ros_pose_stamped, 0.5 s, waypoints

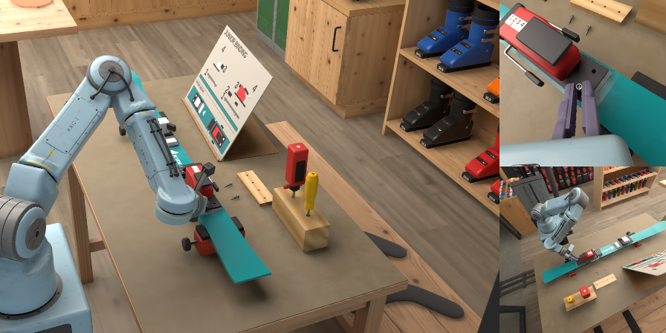R 521 120 95, 59 58 -56, 71 -71 0, 8. Base. Camera 38 -1106 1069, 37 75 -55, 91 -41 5
pose: {position: {x: 0.5207, y: 0.1201, z: 0.0953}, orientation: {x: -0.816, y: -0.338, z: -0.434, w: 0.179}}
gripper: {position: 0.0076}
base: {forward: 0.0000, left: 0.0000, turn_left: 0.000}

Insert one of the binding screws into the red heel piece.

pose: {position: {x: 0.5212, y: 0.1194, z: 0.0960}, orientation: {x: -0.816, y: -0.340, z: -0.434, w: 0.176}}
gripper: {position: 0.0178}
base: {forward: 0.0000, left: 0.0001, turn_left: 0.000}
